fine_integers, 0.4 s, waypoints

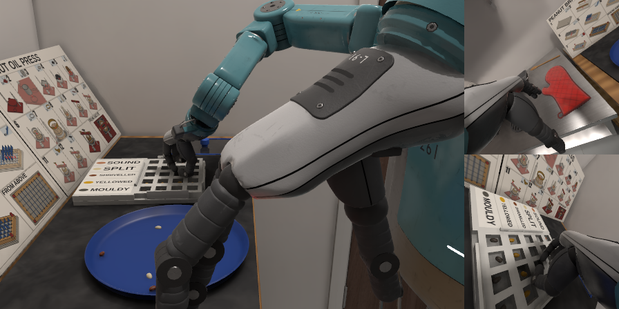R 453 -416 31, 2 -5 -100, 46 -89 5, 4, tips 18 33 106, 18 59 108, 6 44 66. L 446 244 237, 0 0 -100, -100 0 0, 96, tips 15 12 123, 21 -106 124, 4 -106 125. Base. Camera 517 422 391, -20 -92 -35, -98 21 0
45326,-41587,3081,30038,7290,188,350,1770,3320,10582,1836,5928,10791,631,4412,6607,44600,24372,23679,22220,-22206,19,9600,1522,1199,12310,2118,-10567,12423,410,-10621,12529,0,0,0

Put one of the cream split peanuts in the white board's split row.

45330,-41589,3682,30039,7289,186,385,1776,3336,10589,1802,6055,10793,634,4234,7244,44604,24373,23676,22220,-22205,19,9600,1522,1199,12310,2118,-10567,12423,410,-10621,12529,-18,-15,1
